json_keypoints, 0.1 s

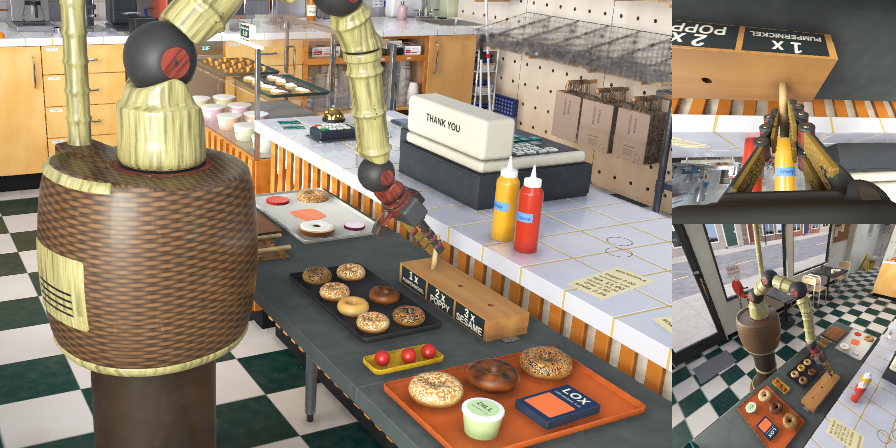R 727 -103 951, 67 -11 -73, 16 99 0, 12. Base. Camera -839 -1325 1674, 67 67 -33, 71 -70 4
{"arm": {"points": [646.3, -89.7, 1038.4, 724.4, -119.0, 950.7, 729.6, -87.8, 950.6]}, "base": [0.0, 0.0, 0.000]}

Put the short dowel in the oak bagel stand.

{"arm": {"points": [645.8, -89.7, 1036.5, 725.0, -113.4, 948.9, 728.3, -93.3, 948.9]}, "base": [-0.1, -0.1, 0.000]}
